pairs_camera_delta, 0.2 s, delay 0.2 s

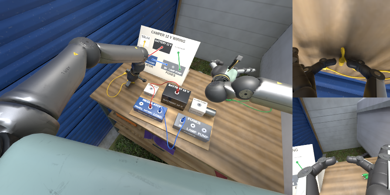R 380 -156 561, 55 -58 60, 83 49 -28, 24, tips 0 -21 129, 23 101 131, 0 20 130, -23 102 129. L -123 -120 882, -34 26 90, -41 83 -39, 23, tips 0 22 129, 23 -102 129, 0 -19 131, -23 -101 131. Base. Head 13 56. Camera 676, 0 -55 -83

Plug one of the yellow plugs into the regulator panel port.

R: position x=+0 y=+0 z=+0 rotation rx=+0.0 ry=+0.0 rz=+0.0 grip=+1 thumb thumb_x=+0 thumb_y=+0 thumb_z=+0 index index_x=+0 index_y=+3 index_z=-3 middle middle_x=+0 middle_y=+1 middle_z=+0 ring ring_x=+0 ring_y=+0 ring_z=+0 | L: position x=+0 y=+0 z=+0 grip=-4 thumb thumb_x=+0 thumb_y=-4 thumb_z=+0 index index_x=+0 index_y=+0 index_z=+0 middle middle_x=+0 middle_y=+4 middle_z=+0 ring ring_x=+0 ring_y=-2 ring_z=-2 | base forward=+0 left=+0 turn_left=+0.0
